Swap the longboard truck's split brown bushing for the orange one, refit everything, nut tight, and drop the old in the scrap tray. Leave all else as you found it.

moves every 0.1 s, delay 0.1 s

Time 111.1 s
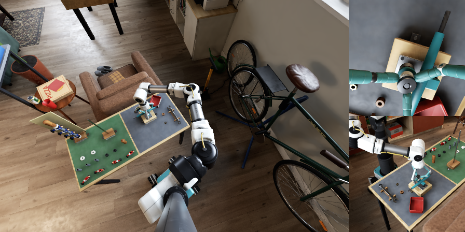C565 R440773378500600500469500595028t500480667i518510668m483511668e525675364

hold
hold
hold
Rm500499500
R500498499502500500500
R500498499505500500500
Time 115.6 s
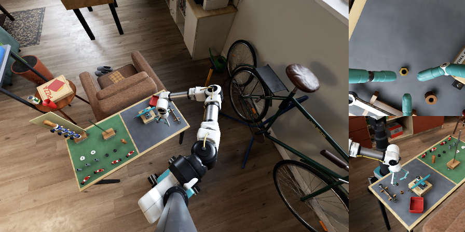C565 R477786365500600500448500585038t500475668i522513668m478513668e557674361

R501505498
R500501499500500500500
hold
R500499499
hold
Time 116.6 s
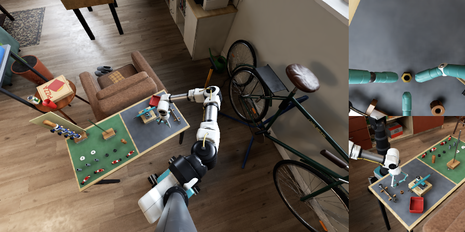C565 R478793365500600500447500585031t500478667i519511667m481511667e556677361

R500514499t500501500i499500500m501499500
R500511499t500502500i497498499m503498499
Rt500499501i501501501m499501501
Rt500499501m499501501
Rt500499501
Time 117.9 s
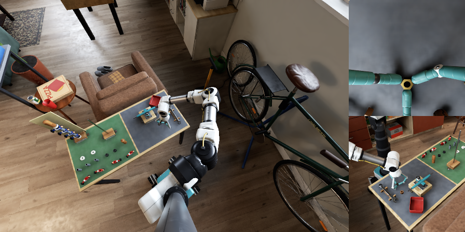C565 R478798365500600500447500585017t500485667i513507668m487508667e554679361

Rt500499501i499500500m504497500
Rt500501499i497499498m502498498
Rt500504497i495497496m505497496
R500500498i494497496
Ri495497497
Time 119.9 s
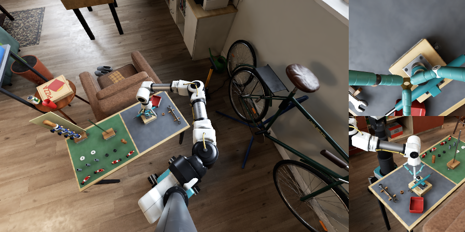C565 R445767376501600499423501563013t500487666i511506667m489506667e531670366

R487500503
hold
hold
hold
R500499499500500501500
hold
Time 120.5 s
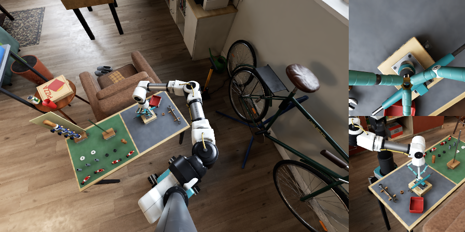C565 R440768378500600500422500563013t500487666i511506667m489506667e525671365

hold
hold
R500501498
R500503498
R500505498501500501500
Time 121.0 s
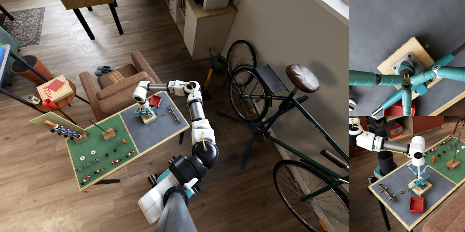C565 R440768378500600500422500563013t500487666i511506667m489506667e525671365

R500505499
R500505499
R500505499
R500505499
R499504499
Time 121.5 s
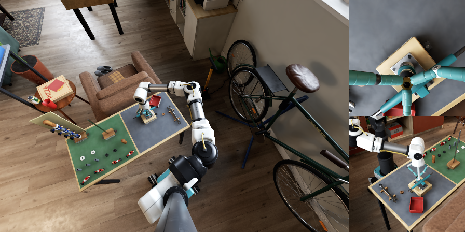C565 R440770378499600500422499563013t500487666i511506667m489506667e526672365

hold
hold
hold
R500499499500513500500t500504499i495496497m506497497
R500499499499528500500i494496496m506496496
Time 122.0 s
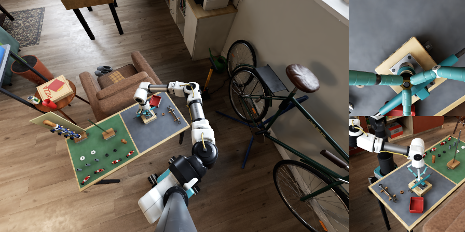C565 R440772378499600501422499563013t500487666i511506667m489506667e525673365

R500499498499546500500t500505498
R500500498499559500500i493497496
R500499498499567500500
R500499498499570500500e499501500
R500499498499572500500
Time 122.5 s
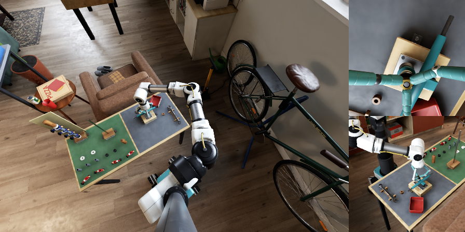C565 R440772378499600500469500595013t500487666i511506667m489506666e525674365

R500499498500572500500
R500499498500573500500
R500499499500573500500
R500499499500573500500
R500499499500573500500
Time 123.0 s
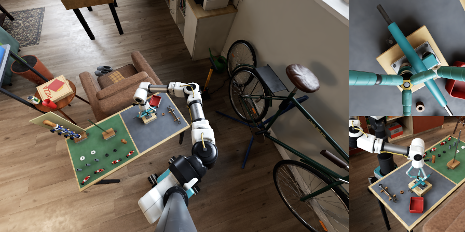C565 R440772378499600500562500579013t500487666i511506667m489506666e525674365

R500499499500573500500
R500499499500573500500
R500499499499573500500
R500499499499573500500
R500499499500573500500e501502499
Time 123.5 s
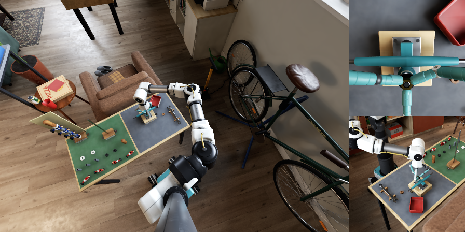C565 R440772378500600500600500491013t500487666i511506666m489506666e526676364

R500499499500573500500
R500499499500572500500
R500499499500572500500
R500499499500573500500
R500499499500573500500
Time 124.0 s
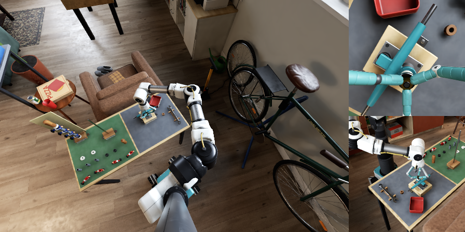C565 R440772378500600500548500412013t500487666i511506666m489506666e526677364

R500499499500573500500
R500499499500573500500
R500499499500573500500e501504499
R500499499500573500500
R500499499499573500500
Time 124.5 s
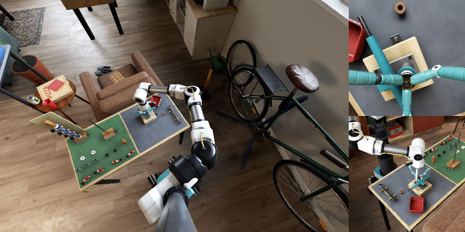C565 R440772378500600500462500407013t500487666i511506666m489506666e526680364

R500499499499571500500
R500499499500564500500
R500499499500553500500
R500499499500536500500
hold
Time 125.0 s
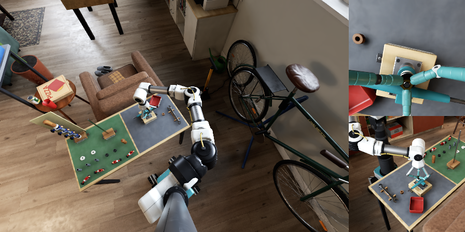C565 R440772378500600500402500483013t500487666i511506666m489506666e526681363

hold
hold
hold
hold
R500499499500499500500t500504498i495497498m505497498
R500499499500497500500t500501499i498499499m502499499
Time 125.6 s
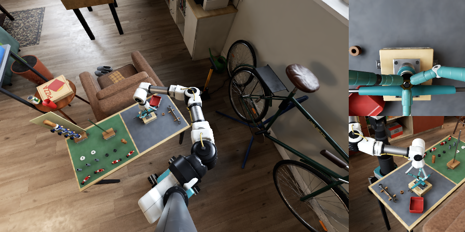C565 R440772378500600500400500500013t500487666i511506666m489506666e526682363

R500499499500495500500t500499500i501500500m499500500
R500499499500492500500t500499500i501501500m499501500
R500499499501482500500t500498500i501501500m498501500
R500499498501470500500t500497500i502501500m498501500
R500499498500454500500t500497500i503501500m497501500e499493502
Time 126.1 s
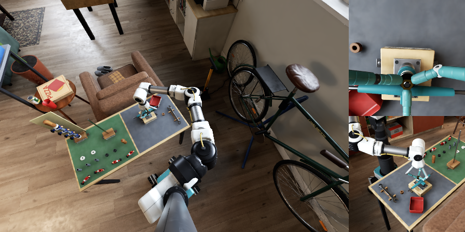C565 R440772378500600499400500494016t500486666i513507667m488507667e526682363

R500498498500441500500m498501500
R499498499500433500500t500499500m498501500
R500498499500429500500i501501500
R500499499500428500500t500499501
R500499499500428500500m499501501
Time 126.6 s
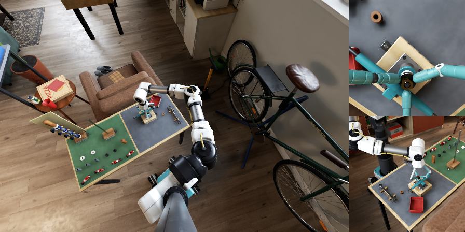C565 R440772378500600500434500425023t500482667i516509667m484509667e526679364

R500498499500428500500
R500498499500428500500
R500498498500427500500
R500499498500427500500
R500499498500427500500
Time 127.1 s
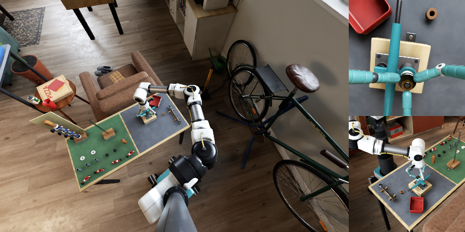C565 R440772378500600500525500403025t500481667i516509667m483510668e526678364

R500499499500428500500
R500499499501428500500
R500499499501428500500
R500499499500427500500
R500498499500427500500e500495501
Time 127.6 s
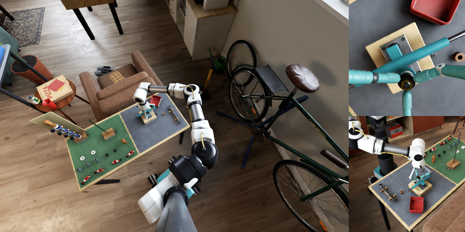C565 R440772378500600500594500467025t500481667i516509667m483510668e525677364

R499498499500427500500
R499498499500428500500
R500499498500428500500
R500499498500428500500
R500499498500427500500
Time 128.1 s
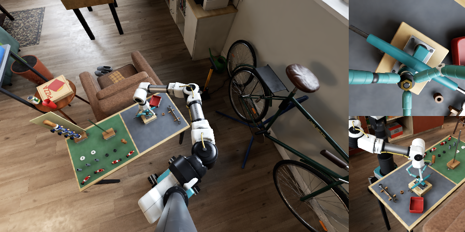C565 R440772378500600500580500561025t500481667i516509667m483510668e525675365

R500499499500427500500
R500499499500427500500
R500499499500429500500
R500498499500437500500
R500498499500447500500
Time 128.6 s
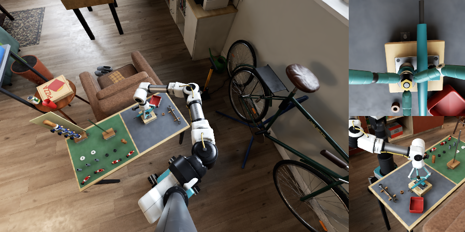C565 R440772378500600500494500600025t500481667i516509667m483510668e525674365

R500498499500465500500
hold
R500499498500492500500
hold
hold
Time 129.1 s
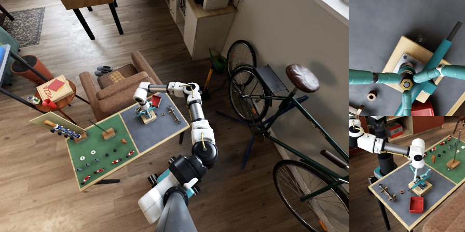C565 R440772378500600500448500586025t500481667i516509667m483510668e525674365

hold
Rt500503500i498499500m503498500
Rt500505500i496498500m504497500
Rt500505500m504497500
Rt500505500i496498500m505497500
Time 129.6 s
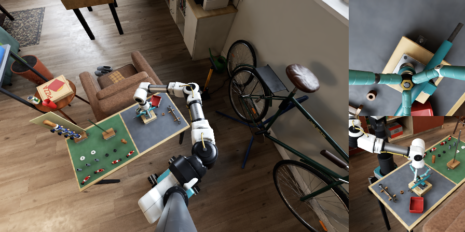C565 R440772378500600500447500585018t500485668i514508667m487507668e525674365

Rt500500499i496498501m505498500
Rt500502499i499500500m501499499
Rt500504497i497498497m504498496
Rt500506496i494497495m507497495
R500499499500502500500t500506497i493496496
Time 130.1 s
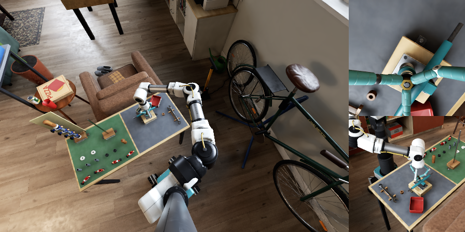C565 R440772378500600500447500585013t500487667i512507667m489506667e525674365

R500498499500513500500
R500498499500528500500e500499500
R500498499500546500500m507496497
R499498499500559500500i493497497
R499498499500568500500
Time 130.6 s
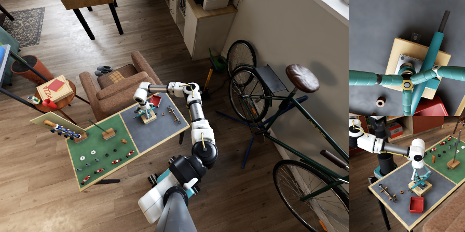C565 R440773378500600500477500597012t500487667i512506667m490506667e525674365

R499498499500571500500
R500498499500573500500
R500498499500573500500
R500499499500574500500
R500499499500574500500e499501500
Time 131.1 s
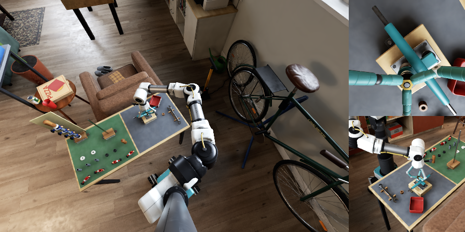C565 R440773378500600500567500575012t500487667i511506667m489506667e525675365

R500499499500574500500
R500498499500574500500
R500498499500574500500
R500498499500574500500
R500499499500574500500
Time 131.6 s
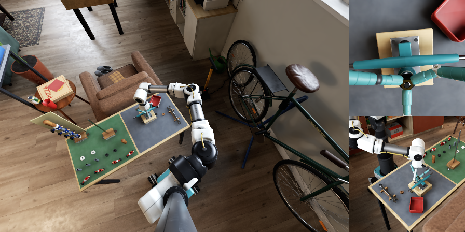C565 R440773378500600500599501484012t500487667i511506667m489506667e525676365

R500499499500573500500
R500499499500573500500
R500499499499574500500
R500499499499574500500
R500498499500574500500t500506497i493498497
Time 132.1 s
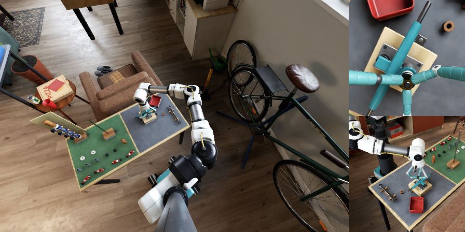C565 R440773378500600500540500408012t500488667i511506667m489506667e526678364

R500498499500574500500e500502500
R500498499500574500500
R500498499500574500500
R500498499500573500500
R500499498500573500500
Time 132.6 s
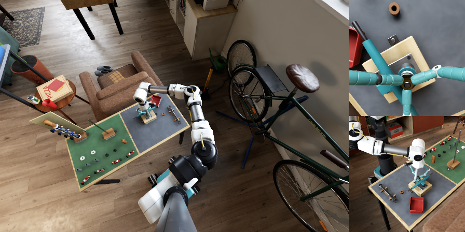C565 R440772378500600500444500417012t500488667i511507667m489506667e526679364

R500499498500572500500
R500499498500565500500
R500499498500554500500
R500499498500536500500
R499498499500520500500
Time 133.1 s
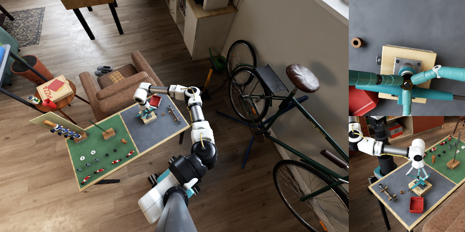C565 R440772378500600500401500490012t500488667i511507667m489507667e526681363

hold
hold
hold
hold
R500499498500498500500t500504498i494498497m505497497
R500499498500497500500t500501499i498499499m502499499
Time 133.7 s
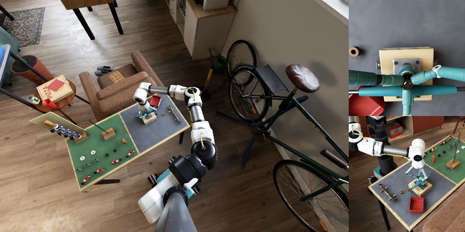C565 R440772378500600500400500501012t500488667i512507667m490506667e526682363

R500499499500495500500t500499500i501500500m499500500
R500499499500491500500t500499500i501501500m499501500
R500499499501481500500t500498500i502501500m499501500
R500499499501468500500t500498500i502501500m498501500
R500499499501452500500t500495500i504502500m496503500
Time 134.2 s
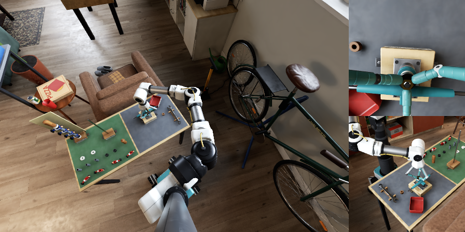C565 R440772378500600500401500488017t500486667i513508668m488507668e526681363

R500498498500440499500t500495501i503502500m496502500e498494501
R500498498500431499500
R500498499500427499500t500499500
R500499499500426500500t500501500
R500499499500425500500t500501500
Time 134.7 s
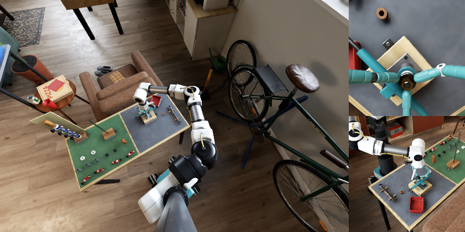C565 R440773378500600500443500418026t500480667i517510668m484509668e526680364

R500499499500425500500
R500498499500425500500
R499498499500425500500
R500498498500425500500
R500499498500425500500e499493502
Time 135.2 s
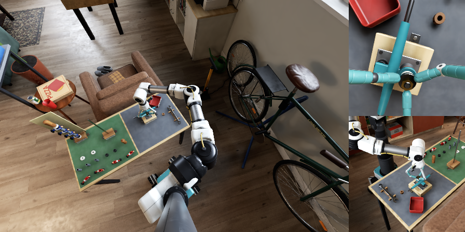C565 R440773378500600500540500408025t500481667i517510668m483509668e525678364

R500499498500425500500
R500498499500425500500
R500498499500425501500
R500498499500425501500
R501499499500425500500
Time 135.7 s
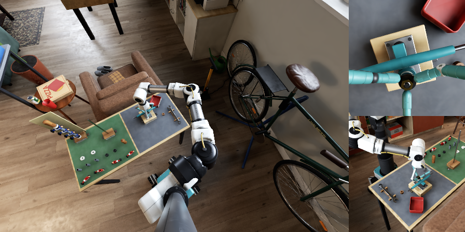C565 R440772378500600500599500486025t500481667i517510668m483509668e525676364

R500499499500425500500
R500499498500426500500
R500498498500434500500
R500498499501445500500
R500498499501463500500
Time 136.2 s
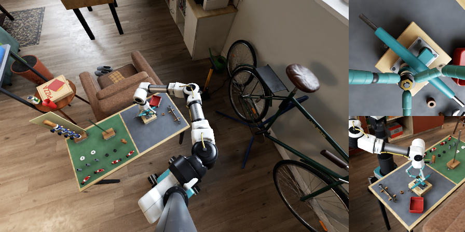C565 R440772378500600500573500568025t500481667i517510668m483509668e525675365

hold
R500499499500492500500
hold
hold
hold
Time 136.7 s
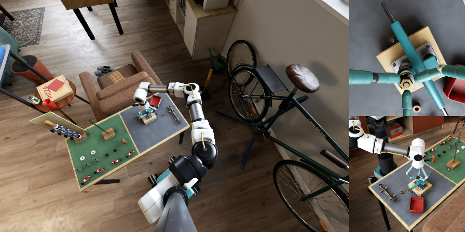C565 R440772378500600500548500588025t500481667i517510668m483509668e525675365

Rt500503500i498498500m503499500
Rt500505500i496497500m505497500
Rt500505500i496497500
Rt500499500i496498500m504497500
R500499499t500499500i496498500m505497500
Ri499500500m500500499
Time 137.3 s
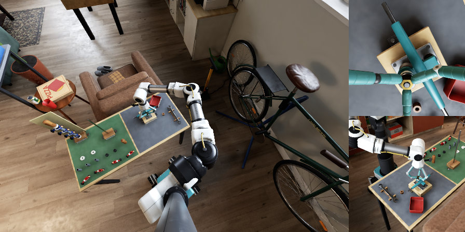C565 R440772378500600500548500588016t500485668i513507668m488507668e525675365

Rt500504498i498499498m503499497
Rt500507497i495497496m506497496
Rt500508496i493496495m508496495
Rt500506497i493496496
R500498499500502500500m507496496
R500498499500514500500
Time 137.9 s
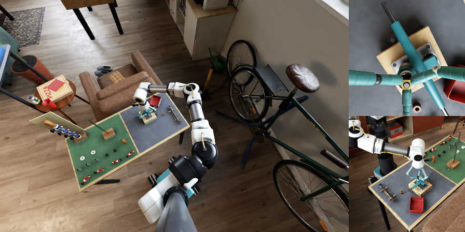C565 R440772378500600500548500588012t500487666i511506666m489506667e525675365

R500498499500529500500
R500498499500547500500i493497497
R500498499500561500500
R500498499500570500500e499500500
R500498499500574500500
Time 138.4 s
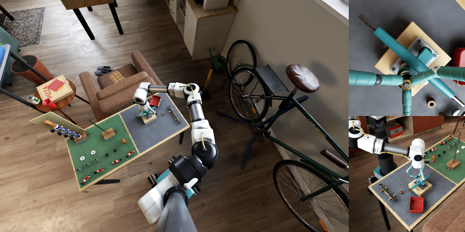C565 R440772378500600500579500561012t500487666i511506667m489506667e525675365

R499498499500576500500
R499498499500576500500
R500498499500576500500
R500498499500576500500
R500498499500576500500
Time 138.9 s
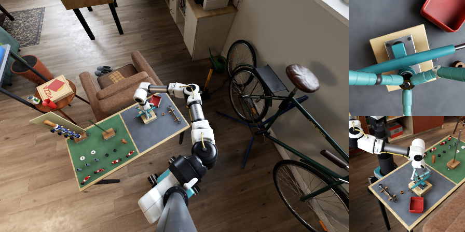C565 R440773378500600500594500465012t500487666i511507667m489507667e525676364

R500498499500577500500
R500498499500577500500
R500499499500577500500
R500499499500576500500
R500498499500576500500
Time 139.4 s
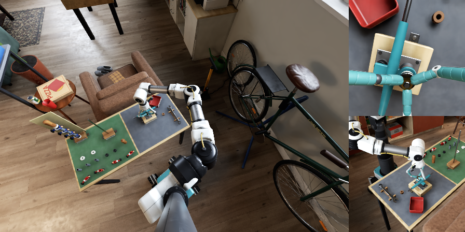C565 R440773378500600500517500402012t500487666i511507667m489507667e526678364

R500498499500576500500e500503499
R500498499500577500500
R500499499500577500500
R500499499500575500500
R500499499500567500500
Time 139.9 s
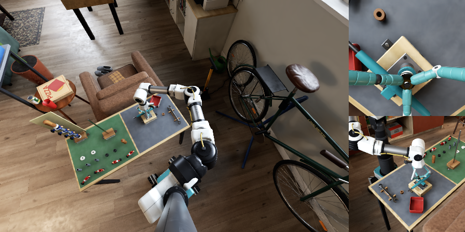C565 R440773378500600500424500435013t500487666i511507667m489507667e526680364

R500498499500556500500
R500498499500537500500
Rt500503498i493497496
Rt500502499i494498497m506496496
R500498499500503500500m505497497
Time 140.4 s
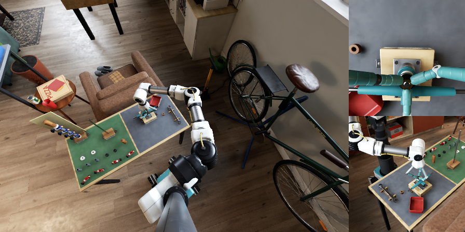C565 R440773378500600500400500498013t500487666i511506667m490507667e526682363

hold
hold
hold
R500499499500499500500t500502499i496499498m504498498
R500499499500497500500t500501499i498499499m501499499
R500499499500495500500t500499500i501500500m499500500
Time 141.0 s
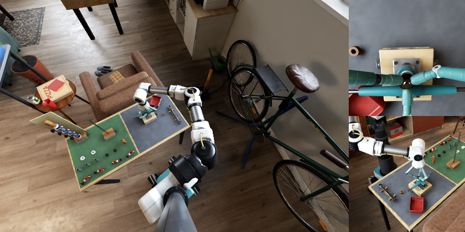C565 R440773378500600500400500501013t500487667i511507667m490507667e526682363

R500499499500491500500t500499500i501501500m499501500
R500499499500481500500t500498500i501501500m498501500
R500499498500468500500t500497500i502501500m498501500
R500498498500452500500t500496500i503502500m497502500
R500498498500440500500i503502500
